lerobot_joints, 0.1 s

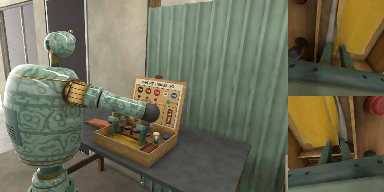R joints 77 50 -91 97 112 -100 -17, 446 -278 39, -16 -2 -99, 98 9 -17, 22. L joints 79 2 -95 76 113 -99 20, 423 -46 38, -17 -1 -99, -98 -9 17, 22. Torso joints 322. Base. Camera -371 -969 599, 74 63 -23, 65 -76 4
{"right_j1.pos": 77.3, "right_j2.pos": 50.2, "right_j3.pos": -90.6, "right_j4.pos": 96.9, "right_j5.pos": 111.7, "right_j6.pos": -99.6, "right_j7.pos": -17.0, "right_grip.pos": 20, "left_j1.pos": 79.2, "left_j2.pos": 1.9, "left_j3.pos": -95.1, "left_j4.pos": 75.9, "left_j5.pos": 113.3, "left_j6.pos": -98.9, "left_j7.pos": 20.3, "left_grip.pos": 20, "t1.pos": 322.3, "forward.pos": 0.0, "left.pos": 0.0, "turn_left.pos": 0.0}

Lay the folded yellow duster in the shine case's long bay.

{"right_j1.pos": 78.0, "right_j2.pos": 52.5, "right_j3.pos": -90.3, "right_j4.pos": 101.4, "right_j5.pos": 110.3, "right_j6.pos": -99.1, "right_j7.pos": -15.0, "right_grip.pos": 23, "left_j1.pos": 80.8, "left_j2.pos": 2.7, "left_j3.pos": -95.7, "left_j4.pos": 80.0, "left_j5.pos": 112.3, "left_j6.pos": -98.6, "left_j7.pos": 24.2, "left_grip.pos": 24, "t1.pos": 322.3, "forward.pos": 0.0, "left.pos": 0.0, "turn_left.pos": 0.0}
